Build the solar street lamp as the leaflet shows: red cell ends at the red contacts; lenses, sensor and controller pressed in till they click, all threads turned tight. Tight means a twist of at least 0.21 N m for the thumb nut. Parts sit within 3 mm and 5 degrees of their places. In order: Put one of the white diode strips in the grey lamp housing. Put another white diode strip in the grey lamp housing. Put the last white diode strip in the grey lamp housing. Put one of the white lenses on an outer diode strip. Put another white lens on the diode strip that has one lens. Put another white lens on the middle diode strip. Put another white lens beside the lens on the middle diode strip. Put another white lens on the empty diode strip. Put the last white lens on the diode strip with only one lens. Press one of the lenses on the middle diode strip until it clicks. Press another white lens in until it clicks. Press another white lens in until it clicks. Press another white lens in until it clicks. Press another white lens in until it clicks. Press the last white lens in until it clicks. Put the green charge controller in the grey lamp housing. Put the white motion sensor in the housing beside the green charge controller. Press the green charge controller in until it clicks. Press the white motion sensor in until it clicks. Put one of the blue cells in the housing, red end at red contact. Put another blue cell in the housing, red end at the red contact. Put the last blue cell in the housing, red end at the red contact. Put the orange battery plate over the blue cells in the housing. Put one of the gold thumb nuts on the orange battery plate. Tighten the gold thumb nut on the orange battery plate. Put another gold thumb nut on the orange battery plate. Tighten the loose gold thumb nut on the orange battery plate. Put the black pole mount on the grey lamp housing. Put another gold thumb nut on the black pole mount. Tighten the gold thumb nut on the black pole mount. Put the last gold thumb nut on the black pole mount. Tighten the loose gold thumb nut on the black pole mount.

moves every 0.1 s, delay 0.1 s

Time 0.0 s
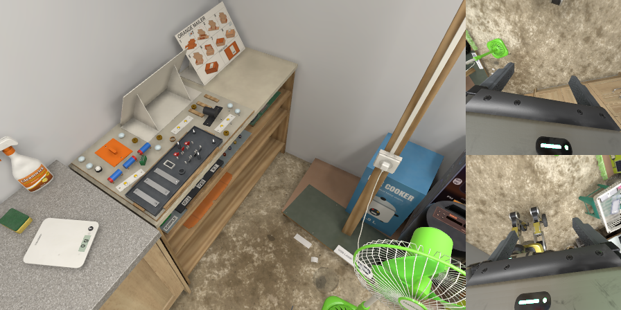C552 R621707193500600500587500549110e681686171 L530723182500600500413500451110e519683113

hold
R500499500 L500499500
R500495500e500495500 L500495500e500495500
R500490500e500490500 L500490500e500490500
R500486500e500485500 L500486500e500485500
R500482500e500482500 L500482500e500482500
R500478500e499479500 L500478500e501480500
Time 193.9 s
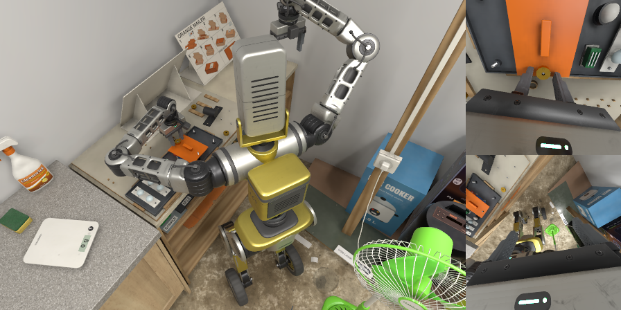C552 R539668495500600500590500543110e597647468 L422756472500600501432501426040e391707407

L481490498507467501500
L479493494508461499500
L480495490509459498500e492496471
L482496486509458497500
L483497484510458496500
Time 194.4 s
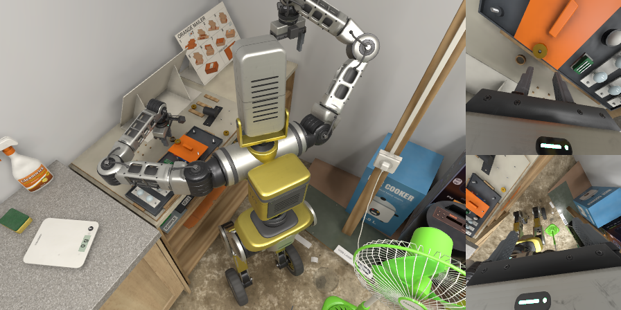C552 R539668495500600500590500543110e596648468 L412752468495599514496514401040e387705394

L483499484510458495500
L483500486510459493500
L481500489510459492500
L478500493511459491500
L475501500511460489500
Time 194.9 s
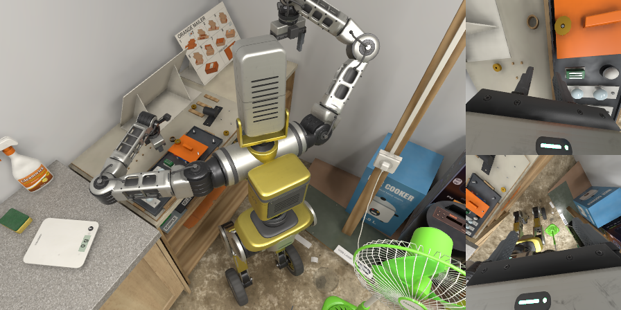C552 R539668495500600500590500543110e596648468 L402752461490595529568527432040e387705376

L471502508512461488500
L466503519512461488500
L461504529512461487500
L457506538512464486500e499505521
L457508544511468487500e499504529
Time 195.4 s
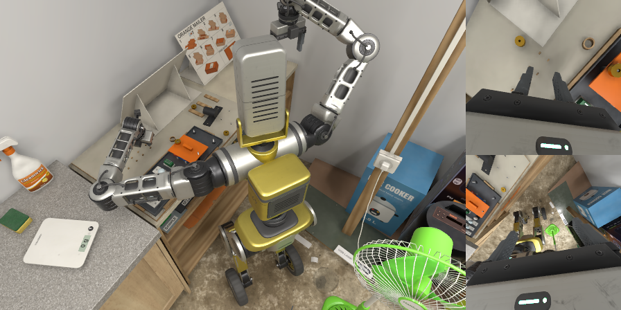C552 R539668495500600500590500543110e597647468 L380754474486589543599512506040e387707377

L461508544509474489500e501508534
L468509539507481491500e503510532
L480512525505489495500e503508521
L491512512502495498500e501503511
L498509504e501504504
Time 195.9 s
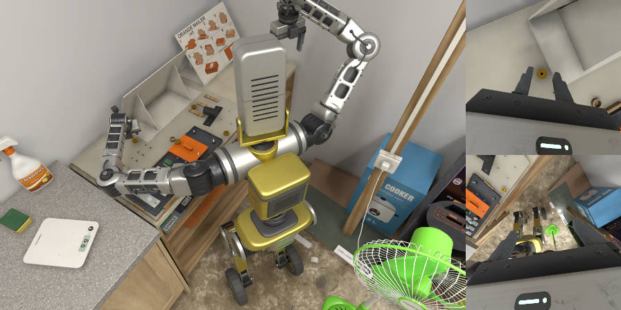C552 R539668495500600500590500543110e597648469 L368760487485587547595499531040e387711390

L500504502e501503501
L501503500e500500500
hold
L500500500
hold
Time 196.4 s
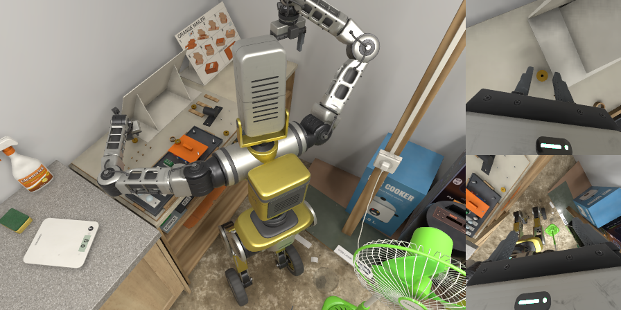C552 R539668495500600500590500543110e596648468 L367761488485587547595500531040e387711391

L500500500
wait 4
L500501500
hold
L500501500
hold
hold
L502509498501500501497
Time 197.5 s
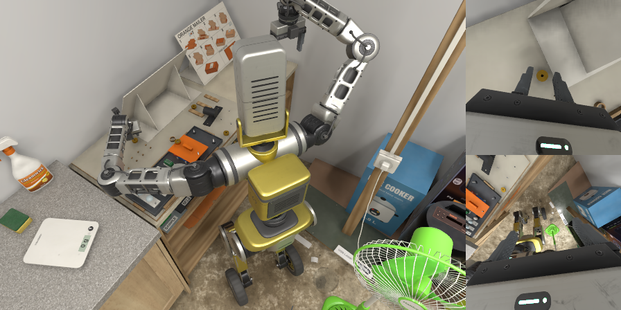C552 R539668495500600500590500543110e596648468 L368761488485587547595500531040e388711391

L503517497
L501520499500500500500
L499517502
L499511502
L500503501
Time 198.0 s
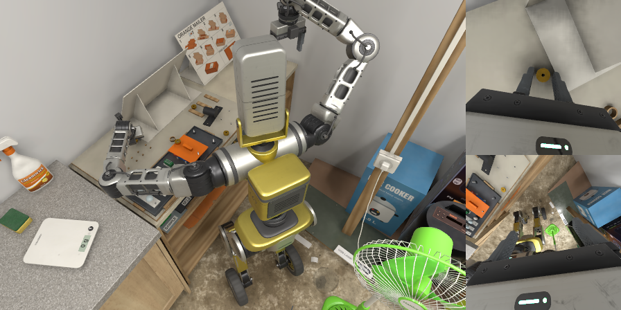C552 R539668495500600500590500543110e596648468 L368770488484586548595500531037e388714391

hold
hold
L500500500500500500463
hold
hold
hold
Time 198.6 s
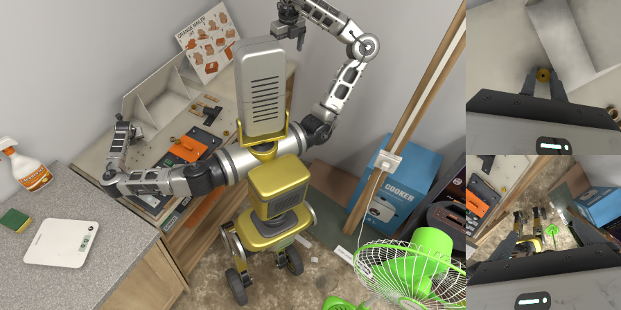C552 R539668495500600500590500543110e596648468 L368770488484586548595500531026e388714391

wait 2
L501489499
L505477497500498500500
L519464491500494500500
L534457484500488500500
L547461479500484500500
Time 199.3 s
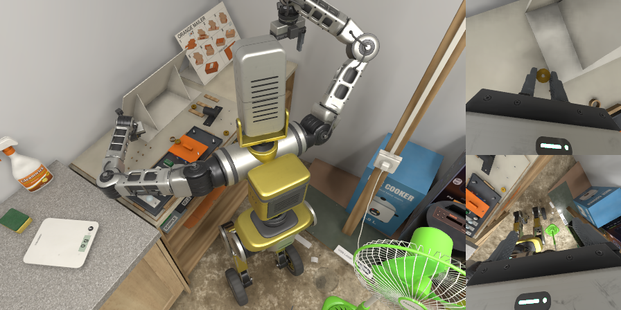C552 R539668495500600500590500543110e596648468 L376756484480586547592500540026e387710387

L555470476500481500500
L560479473499479500500
L562485473499478499500
L563490472500478499500e505497532
L564494472500478500500e507498542
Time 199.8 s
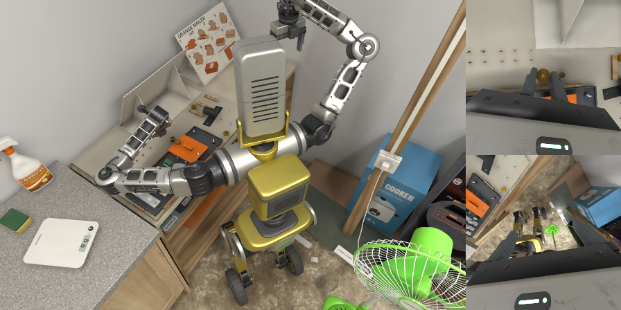C552 R539668495500600500590500543110e596647468 L408745472464586536570500571026e387707393

L565499471500478500500e515494555
L565503471499478499500e521484562
Re499501500 L561507473499479499500e529474563
L554511475499481500500e536473559
L537515482499487500500e528478540
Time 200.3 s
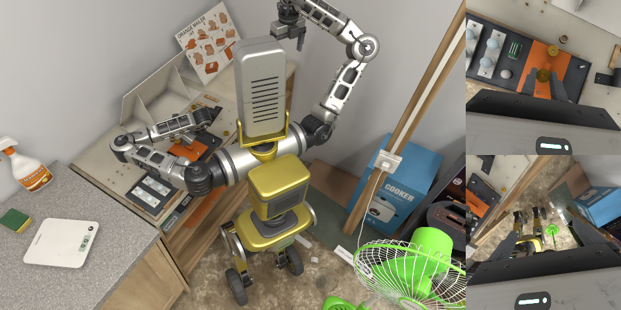C552 R539668495500600500590500543110e596647468 L441747458453586520539499592026e399698424

L519517491499493500500e516489521
L507513497e508494509
L502508499e504492503
Le501492500
L501501500e500493500
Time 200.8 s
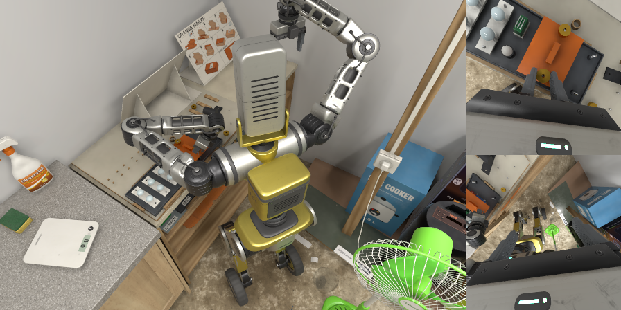C552 R539668495500600500590500543110e597648469 L446752456452586517533500595026e403693430

L501501500e500491500
Le500493500
hold
L500500500
hold
hold
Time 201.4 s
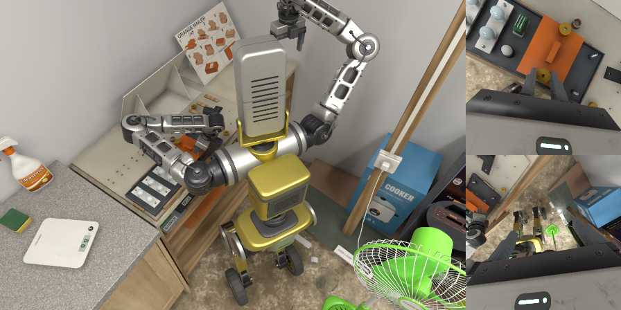C552 R539668495500600500590500543110e596647468 L446753456452586517533500594026e404691430

L500503499e500496500
L501507499e503494502
L501511500e503493503
L500513500e503499503
L500508500
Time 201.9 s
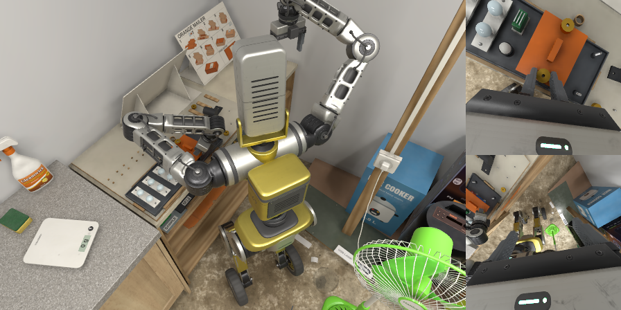C552 R539668495500600500590500543110e596648468 L447757456452586517533500594026e405689431

hold
L500502500
hold
L500502500500500499510
L500501500500500499509
L500500500499500498500
L500499500497500491500
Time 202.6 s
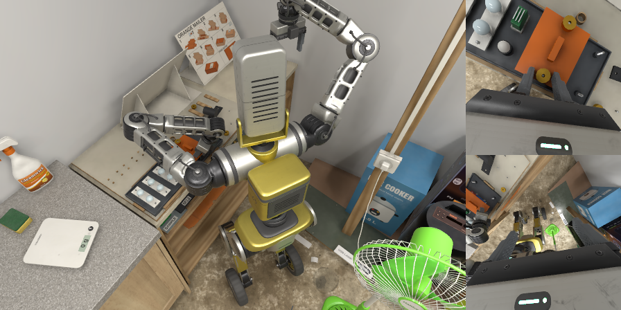C552 R539668495500600500590500543110e596648468 L447757456453587517533500595035e405690431

L501500500494500483500
L501501499492500479500
L502502499491500478500
L502502499491501478500
L501502500492500479500
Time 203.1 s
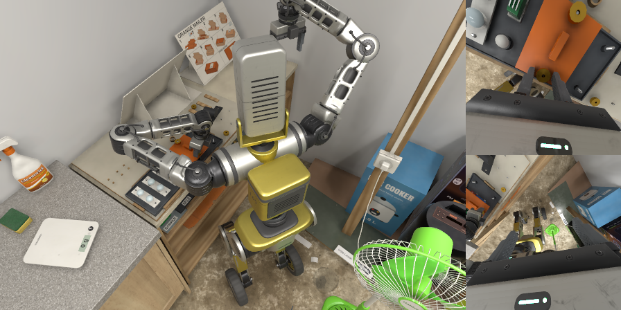C552 R539668495500600500590500543110e596648468 L447758456484599505533500595035e394694415

L500501500496500487500
hold
hold
hold
L500501500499479500500
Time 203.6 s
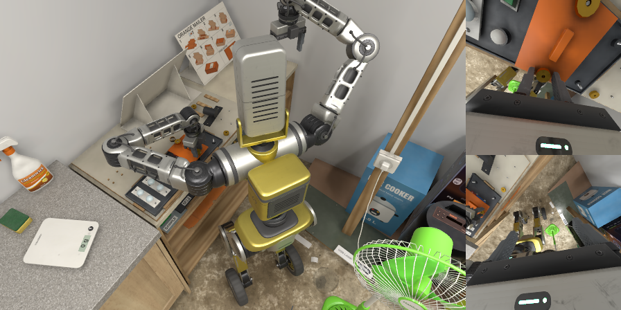C552 R539668495500600500590500543110e596648468 L448758456500600501533499594035e392696410

L500501500499459500500e500497501
L500500500500452500500
L500499500500454500500
L500500500500471500500
L500500500500490500500
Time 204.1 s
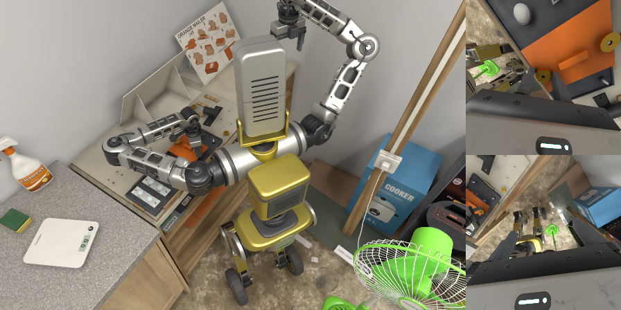C552 R539668495500600500590500543110e596647468 L448758456500600500464500593035e392696410

hold
L500500500500500500500
hold
L500500500500504500465
L500500500500525500500
L500500500500547500500e500500500
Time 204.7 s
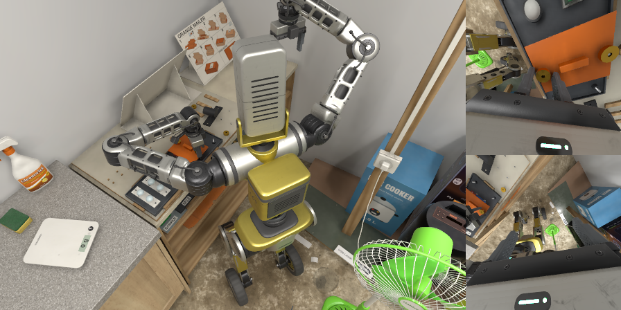C552 R539668495500600500590500543110e597647469 L448758456500600500467499594027e392696410

L500500500500558500500
L500500500500560500500
L500500500500561500500e500500500
L500500500500561500500
L500500500500560500500
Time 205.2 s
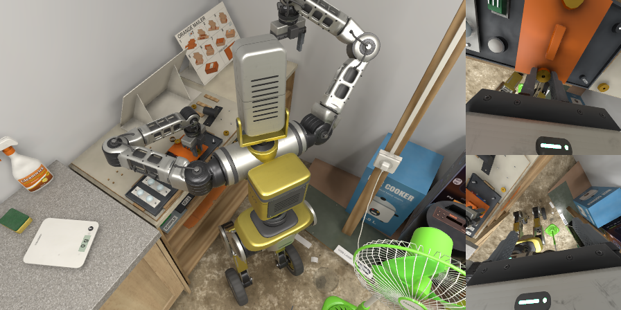C552 R539668495500600500590500543110e597647469 L448758456500600500568500574027e392696410

L500500500500560500500e500500500
L500500500501560500500
L500500500501560501500
L500500500500561501500e499500500
L500500500500561501500
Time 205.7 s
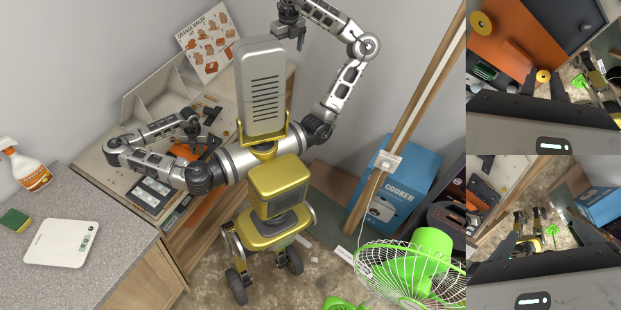C552 R539668495500600500590500543110e597647469 L448758456500600501596500471027e392697410

L500500500500560501500
L500500500500560500500e500499500
L500500500500560500500
L500500500501560500500
L500500500501561500500e500499499
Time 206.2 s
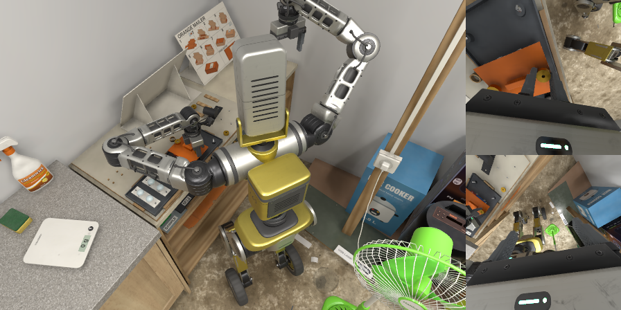C552 R539668495500600500590500543110e597647469 L448758456500600500516500401027e392697410

L500500500501561500500
L500500500501560500500
L500500500500560500500
L500500500500560500500e500499500
L500500500501560500500
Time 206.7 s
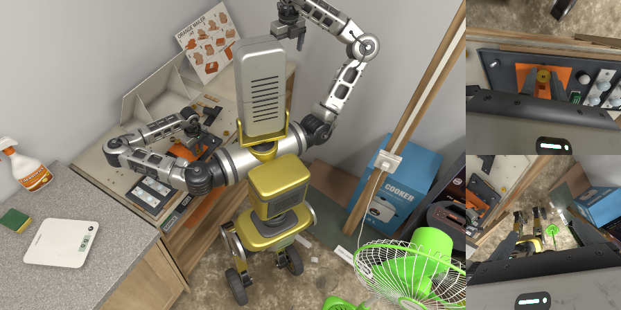C552 R539668495500600500590500543110e596648468 L448758456500600500418500443027e392697410

L500500500501561500500
L500500500500561500500
L500500500500560501500e500499501
L500500500500556500500
L500500500500536500500
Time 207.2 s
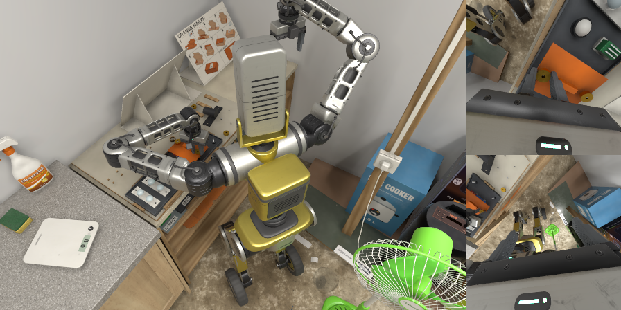C552 R539668495500600500590500543110e597647469 L448758456500600500418500557027e392697410

hold
hold
hold
L500500500500475500510
L500500500500450500506e500498500
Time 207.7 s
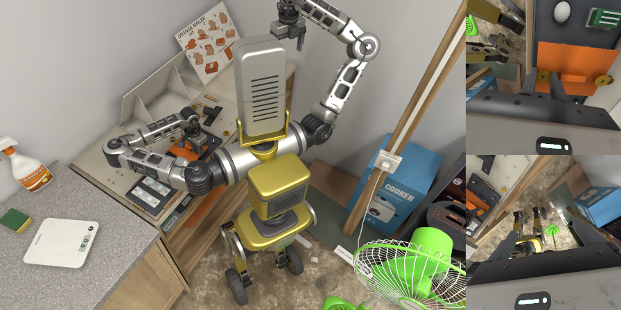C552 R539668495500600500590500543110e597647469 L448758456500600500422500563027e392698410

L500500500500441500500
L500500500500440500500
L500501500500440500500e500498500
L500500500500440500500
L500499500500440500500
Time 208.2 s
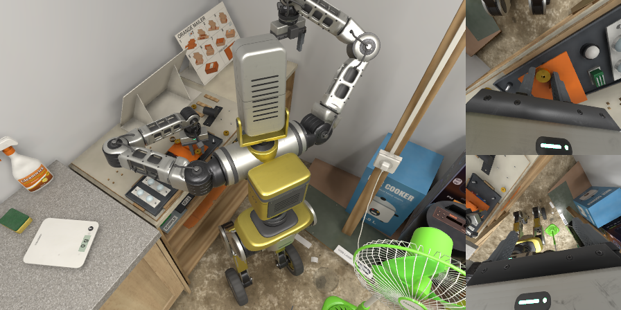C552 R539668495500600500590500543110e597647469 L447759456500600501409500459033e392697410

L500500500500439499500
L500501500500439499500e500497499
L500500500500440500500
L500499500500440500500
L501500500500440500500
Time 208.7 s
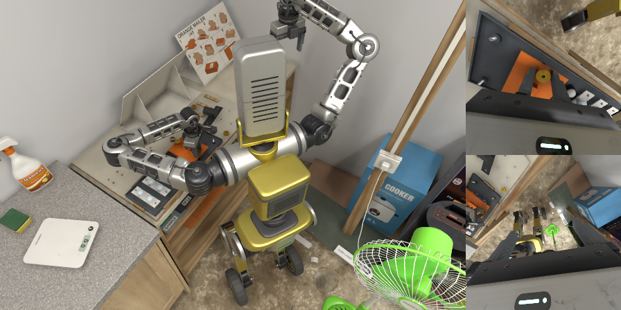C552 R539668495500600500590500543110e596648468 L448758456500600500497500400033e392696410

L500500500500440500500
L500500500500440500500e500498500
L500500500500440499500
L500500500500440500500
L500500500500439500500
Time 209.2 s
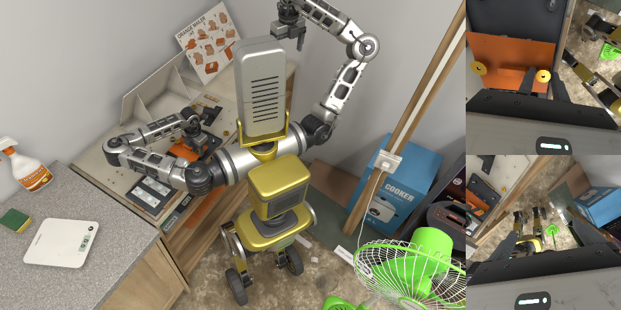C552 R539668495500600500590500543110e596648468 L448758456500600500593500464033e392697410

L500500500500439500500e500498500
L500500500500440500500
L500500500500440500500
L500500500500440500500e500499500
L500500500500440500500
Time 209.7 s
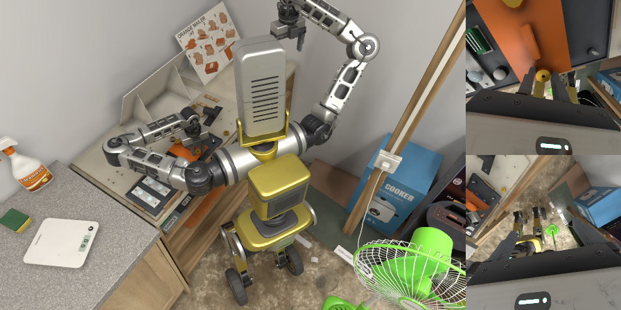C552 R539668495500600500590500543110e597648468 L448758456500600500580500560033e392696410

L500500500500440500500
L500500500500440499500e501497500
L500500500500440499500
L500500500500444500500
L500500500500464500500
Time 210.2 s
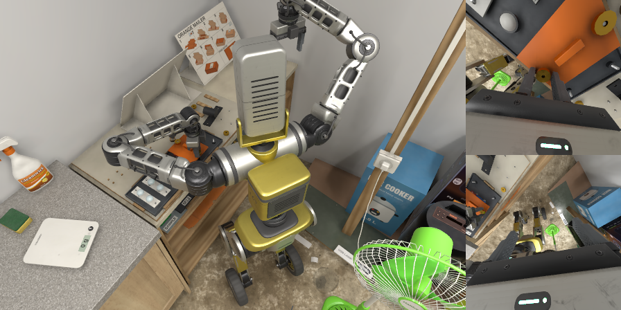C552 R539668495500600500590500543110e596648468 L448758456500600501481499598033e392696410

hold
L500500500500498500500
hold
hold
L500500500500525500468
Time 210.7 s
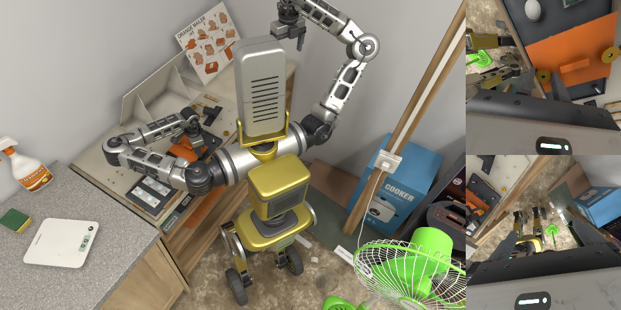C552 R539668495500600500590500543110e596648468 L448758456500600501461499592033e392696410

L500500500500550500500
L500500500500560500500e500500500
L500500500500560500500
L500500500500560501500
L500500500500560501500e499500500
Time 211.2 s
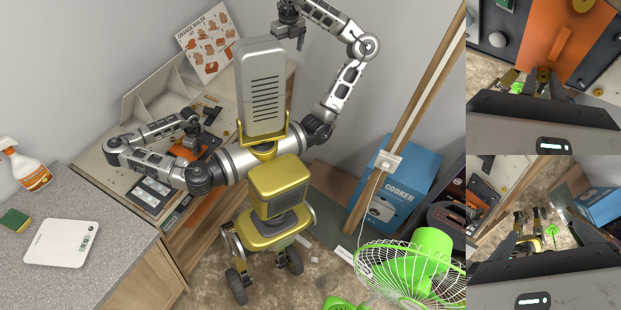C552 R539668495500600500590500543110e597647469 L448758456500600500559500581025e392696410

L500500500500561500500
L500500500500561500500
L500500500500560500500e500500500
L500501500501560500500
L500500500501560500500
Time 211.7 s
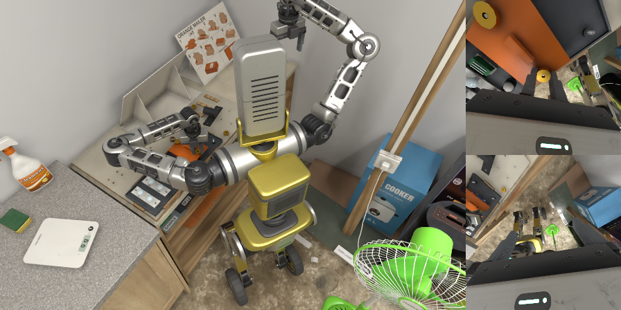C552 R539668495500600500590500543110e597647469 L448758456500600500598500482025e392697410

L500500500500560500500e500498500
L500500500500561501500
L500500500501561501500
L500500500500560500500
L500500500500560500500e500499500
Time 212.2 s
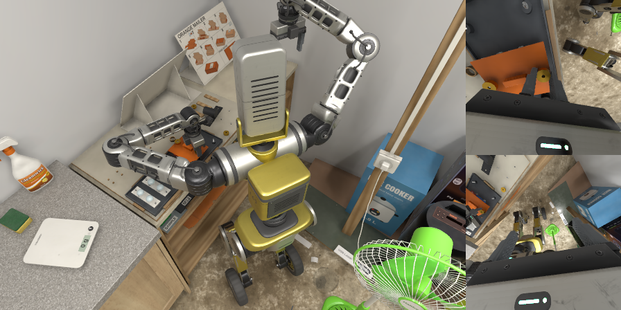C552 R539668495500600500590500543110e597647469 L448758456500600500527500404025e392697410

L500500500501560500500
L500500500501561500500
L500500500501561500500
L500500500501560500500e501497500
L500500500501560500500
